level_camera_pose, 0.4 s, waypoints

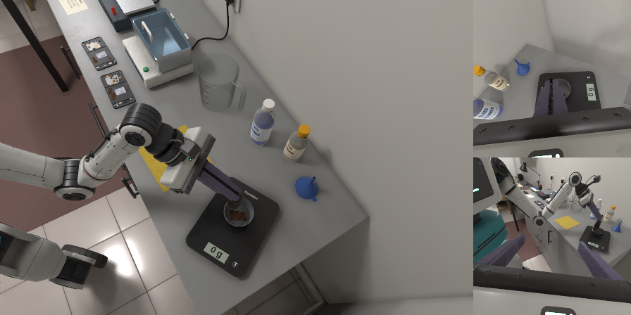R -241 531 -101, 0 41 91, 99 10 -5, 128. L 47 643 236, 69 69 -22, -37 7 -93, 5. Camera 1636, 8 89 45, 100 -8 0
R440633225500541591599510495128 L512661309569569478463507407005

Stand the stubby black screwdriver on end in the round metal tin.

L515662306572566477470500405000
